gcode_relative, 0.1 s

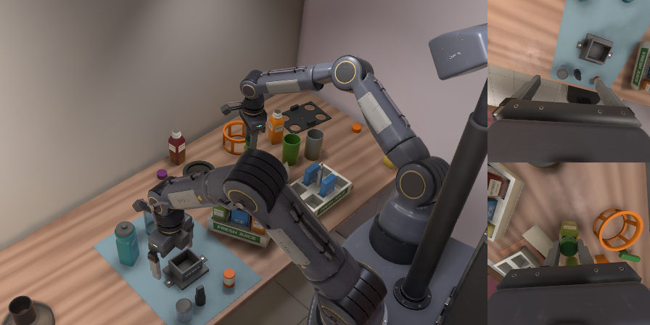R 630 -294 895, 0 -1 -100, 82 -57 1, 33. L 498 252 961, 0 0 -100, 0 -100 0, 110. Base. Camera -95 878 2092, 39 -61 -68, -82 -57 4

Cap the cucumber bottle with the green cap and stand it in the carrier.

T1 G91 G1 X0.3 Y-0.1 Z-0.1 A0.0 B0.0 C-11.8 S28.7
